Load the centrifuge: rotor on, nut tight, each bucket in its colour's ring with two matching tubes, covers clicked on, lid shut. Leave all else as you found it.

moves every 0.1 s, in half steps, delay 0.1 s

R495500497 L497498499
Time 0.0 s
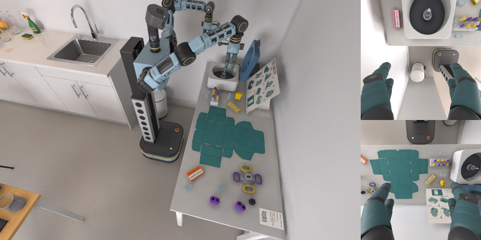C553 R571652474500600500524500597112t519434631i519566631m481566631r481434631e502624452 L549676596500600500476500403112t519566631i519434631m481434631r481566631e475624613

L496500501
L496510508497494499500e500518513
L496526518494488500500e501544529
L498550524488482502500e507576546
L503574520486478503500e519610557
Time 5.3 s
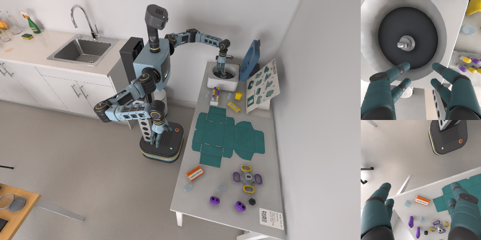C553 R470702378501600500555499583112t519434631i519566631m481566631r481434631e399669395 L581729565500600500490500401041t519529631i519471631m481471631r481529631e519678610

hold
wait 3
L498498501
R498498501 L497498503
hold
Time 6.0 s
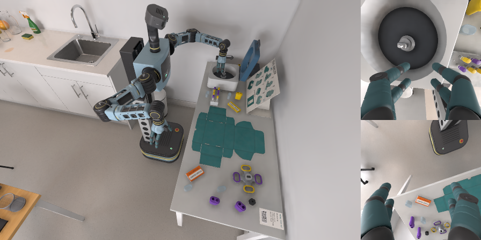C553 R470702377500600500556500583112t519434631i519566631m481566631r481434631e399669396 L582729565500600500490500401041t519529631i519471631m481471631r481529631e519677610

hold
L498498501
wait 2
B501499499
B504495494
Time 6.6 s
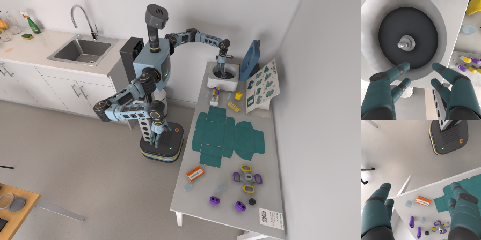C553 R470702377500600500556500583112t519434631i519566631m481566631r481434631e399669395 L581728565500600500490500401041t519529631i519471631m481471631r481529631e519677610

R498500501 B509489486
B514482477
B519474469
B524467461
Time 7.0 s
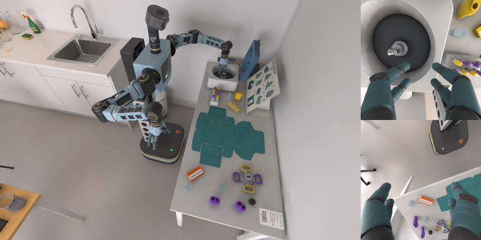C553 R467702373500600499559500581112t519434631i519566631m481566631r481434631e397669392 L586728556500600499486499401041t519529631i519471631m481471631r481529631e525677602

B529462453
B532457447
B535452442
B537448438
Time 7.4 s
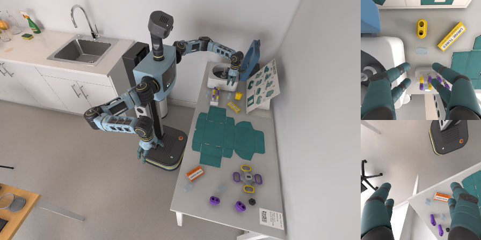C553 R456702351500600500569500572112t519434631i519566631m481566631r481434631e389669381 L599728517500600499473499404041t519529631i519471631m481471631r481529631e545677571

B539445434
B540443432
B540443431
B540443431
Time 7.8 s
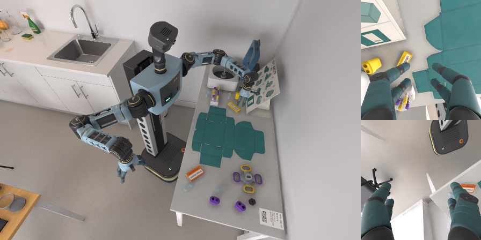C553 R436702325500600500582500557112t519434631i519566631m481566631r481434631e376669367 L608729459500600500454500411041t519529631i519471631m481471631r481529631e566677523

B539444433
B538447436
B536450440
B534454444
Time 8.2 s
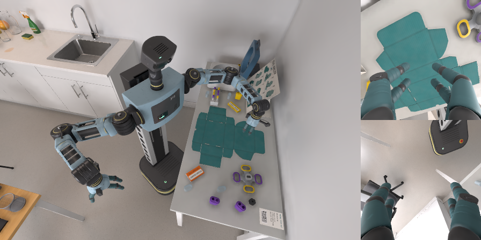C553 R409702302500600500592500540112t519434631i519566631m481566631r481434631e359669357 L605728399500600500437500422041t519529631i519471631m481471631r481529631e577677471

B530459450
B526465457
B521471465
B517478473
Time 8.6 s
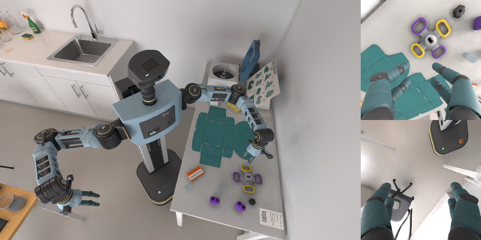C553 R386703288500600500597500525112t519434631i519566631m481566631r481434631e345669350 L595728354500600500426500433042t519529631i519471631m481471631r481529631e578677430

B512485481
B506492490
hold
hold
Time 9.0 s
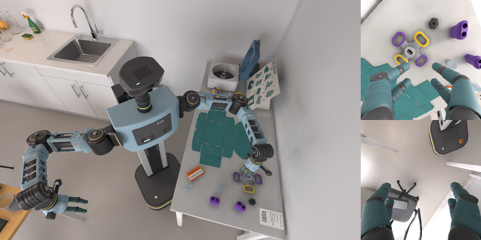C553 R376703284500600500598500519112t519434631i519566631m481566631r481434631e339669349 L589728337500600500422500437042t519529631i519471631m481471631r481529631e577677414

hold
hold
hold
hold
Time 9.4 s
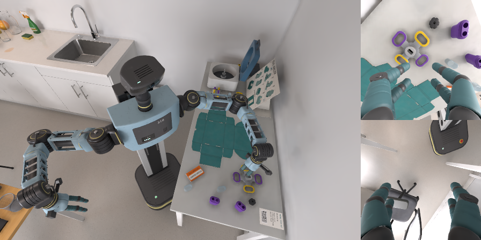C553 R377702285500600500598500519112t519434631i519566631m481566631r481434631e339669348 L589728338500600500422500437042t519529631i519471631m481471631r481529631e577677414

hold
hold
hold
hold
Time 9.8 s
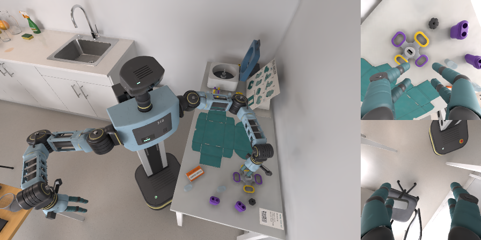C553 R377702285500600500598500519112t519434631i519566631m481566631r481434631e339669348 L589728338500600500422500437042t519529631i519471631m481471631r481529631e577677414

hold
L508520504
L517544507
L531578511
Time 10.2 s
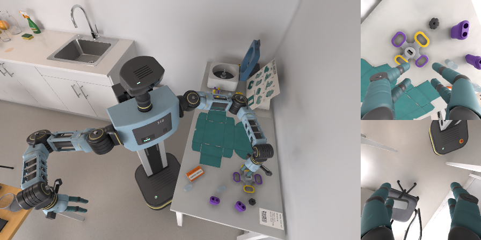C553 R377702285500600500598500519112t519434631i519566631m481566631r481434631e339669348 L589730338500600500422500437042t519529631i519471631m481471631r481529631e576677414

L540600512500498500500
L544614512
L544614512
L535600511
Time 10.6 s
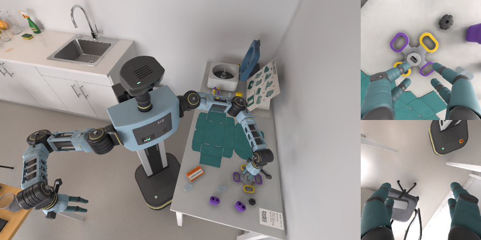C553 R377702285500600500598500519112t519434631i519566631m481566631r481434631e339669348 L596746339499600500423499437042t519529631i519471631m481471631r481529631e576681413

L524582509
L513564506
L508550504
L503532503
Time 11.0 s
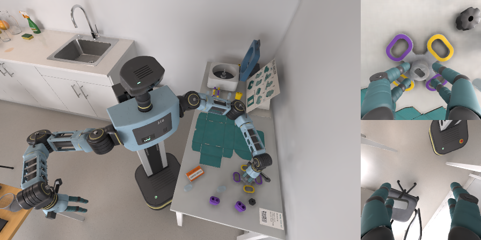C553 R377702285500600500598500519112t519434631i519566631m481566631r481434631e339669348 L600760341499600500423499437042t519529631i519471631m481471631r481529631e574686410

hold
hold
L498502501
hold
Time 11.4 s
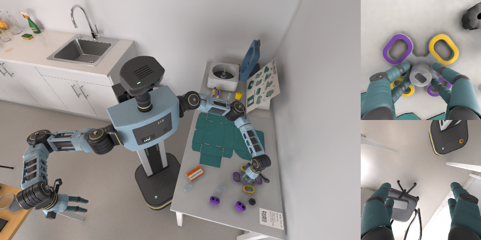C553 R377702285500600500598500519112t519434631i519566631m481566631r481434631e339669348 L600763341500600500423500437042t519529631i519471631m481471631r481529631e574687410

hold
L499498503t500488500i500512500m500512500r500488500
hold
Lt500488500i500512500m500512500r500488500
